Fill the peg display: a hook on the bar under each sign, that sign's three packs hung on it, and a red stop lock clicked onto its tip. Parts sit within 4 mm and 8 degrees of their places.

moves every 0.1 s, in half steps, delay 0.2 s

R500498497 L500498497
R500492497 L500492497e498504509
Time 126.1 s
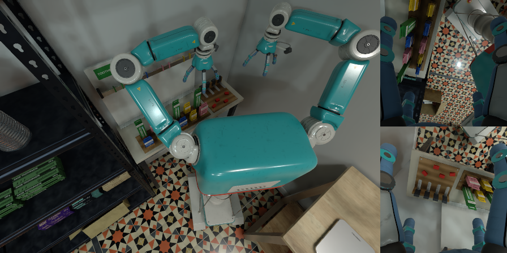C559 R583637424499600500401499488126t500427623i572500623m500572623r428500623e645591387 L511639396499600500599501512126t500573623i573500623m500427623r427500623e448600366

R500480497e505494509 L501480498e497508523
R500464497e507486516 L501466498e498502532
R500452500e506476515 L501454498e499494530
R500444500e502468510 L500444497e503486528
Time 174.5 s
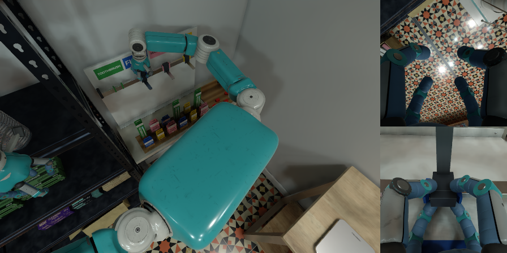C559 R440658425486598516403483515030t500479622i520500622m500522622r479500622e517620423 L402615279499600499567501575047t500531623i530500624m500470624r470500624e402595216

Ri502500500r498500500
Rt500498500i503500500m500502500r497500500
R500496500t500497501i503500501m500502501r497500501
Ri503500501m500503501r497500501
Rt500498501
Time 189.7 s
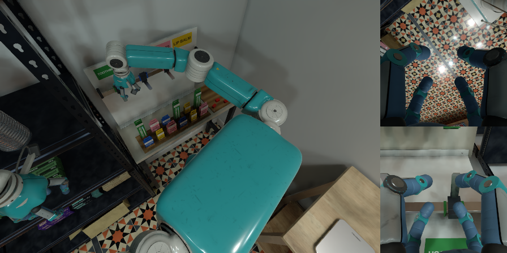C559 R434648385487598515403484518041t500473623i528500623m500527623r473500623e511612382 L420614263499600500567501574047t500531623i530500624m500470624r470500624e418595201

B486498506
hold
hold
L497498503
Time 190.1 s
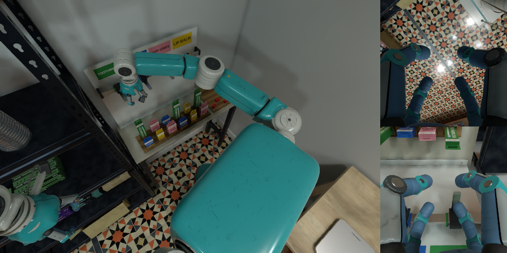C559 R439649380487598515403484517041t500473623i528500623m500527623r473500623e515612377 L425614257499600500567501574047t500531623i530500624m500470624r470500624e424595195

hold
hold
hold
hold
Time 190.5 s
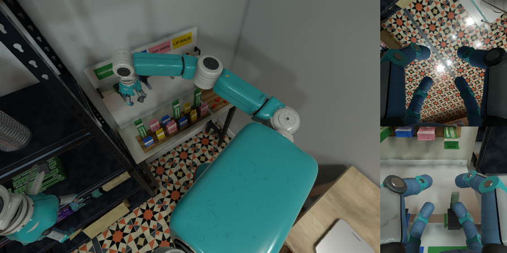C559 R438649379487598515403484516041t500473623i528500623m500527623r473500623e515612377 L425615257499600499567501575047t500531623i530500624m500470624r470500624e425595194

hold
hold
R511506496504490501500t500495500i504500500m500505500r496500500 B500500500
R517518498510478500500t500487500i512500500m500512500r488500500
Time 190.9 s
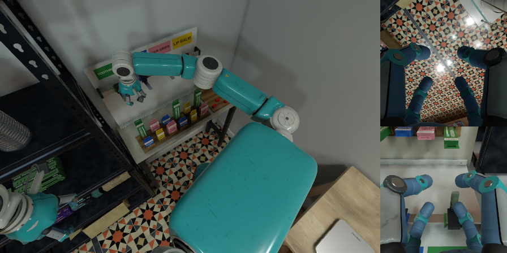C559 R437649380487598514403485517041t500473623i528500623m500527623r473500623e515612377 L424615258499600499567501575047t500531623i530500624m500470624r470500624e425595194

R521528499513470500500
R524532499516466500500
R527534496516466500500m500504500r496500500
R527534496517466498500
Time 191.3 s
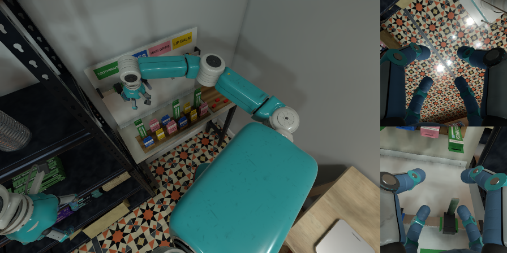C559 R441654380484597520401484498062t500461623i537500623m500537623r463500623e518614382 L425615258499600499567501575047t500531623i530500624m500470624r470500624e425595194

R528534497517466498500
R527534499517466498500
R527536499518468497500
R527534496519468495500
